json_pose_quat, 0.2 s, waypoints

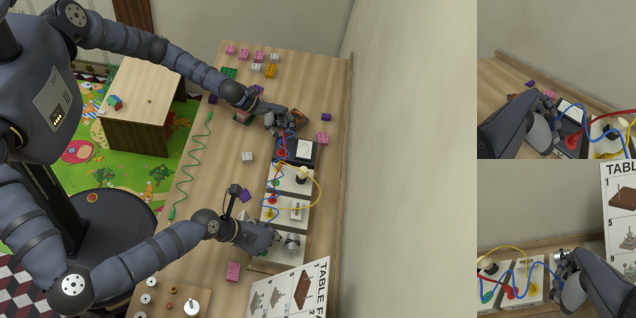R 682 -139 82, 26 62 -74, 90 -43 -4, 0, tips 17 36 107, 19 55 108, 7 44 71, -10 40 64, -21 40 57. L 703 186 80, 51 -58 -63, -75 -66 0, 0, tips 18 -36 105, 19 -55 108, 7 -44 67, -10 -41 60, -22 -41 54. Base. Camera 644 -663 1104, -6 58 -81, 99 15 4
{"right": {"position": [0.682, -0.139, 0.082], "rotation": [0.209, -0.792, -0.493, -0.295], "gripper": 0.000, "thumb": [0.017, 0.036, 0.107], "index": [0.019, 0.055, 0.108], "middle": [0.007, 0.044, 0.071], "ring": [-0.010, 0.040, 0.064], "little": [-0.021, 0.040, 0.057]}, "left": {"position": [0.703, 0.186, 0.080], "rotation": [0.177, 0.821, -0.374, 0.393], "gripper": 0.000, "thumb": [0.018, -0.036, 0.105], "index": [0.019, -0.055, 0.108], "middle": [0.007, -0.044, 0.067], "ring": [-0.010, -0.041, 0.060], "little": [-0.022, -0.041, 0.054]}, "base": [0.000, 0.000, 0.000]}

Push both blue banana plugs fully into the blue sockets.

{"right": {"position": [0.683, -0.140, 0.072], "rotation": [0.211, -0.793, -0.492, -0.291], "thumb": [0.018, 0.037, 0.106], "index": [0.019, 0.052, 0.107], "middle": [0.006, 0.044, 0.072], "little": [-0.021, 0.040, 0.058]}, "left": {"position": [0.703, 0.185, 0.066], "rotation": [0.180, 0.825, -0.372, 0.386], "thumb": [0.018, -0.041, 0.104], "index": [0.020, -0.050, 0.106], "middle": [0.007, -0.044, 0.065], "ring": [-0.010, -0.042, 0.058], "little": [-0.021, -0.041, 0.054]}}
